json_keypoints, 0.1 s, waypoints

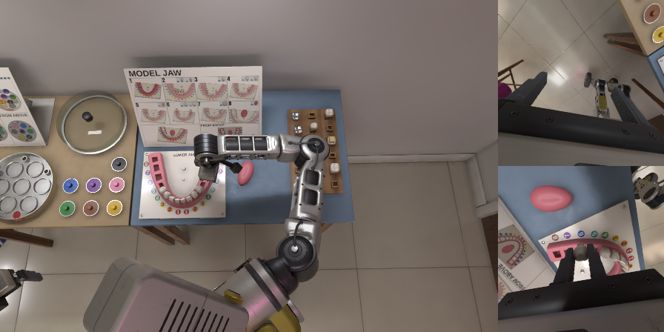R 412 -215 115, -1 0 -100, -68 74 0, 22. L 414 375 259, 0 0 -100, 0 -100 0, 110. Base. Camera 60 -99 1207, 26 -19 -95, -61 -79 -1
{"right": {"points": [412.8, -215.1, 235.5, 426.4, -230.7, 115.4, 397.9, -199.7, 115.5]}, "left": {"points": [413.6, 375.0, 379.1, 413.6, 310.2, 259.0, 413.6, 440.2, 259.2]}, "base": [0.0, 0.0, 0.000]}

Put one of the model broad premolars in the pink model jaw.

{"right": {"points": [473.1, -115.3, 235.0, 474.5, -125.0, 115.0, 471.8, -105.0, 115.0]}, "left": {"points": [413.6, 375.3, 379.1, 413.6, 310.2, 259.1, 413.6, 440.2, 259.1]}, "base": [0.8, -0.3, 0.000]}
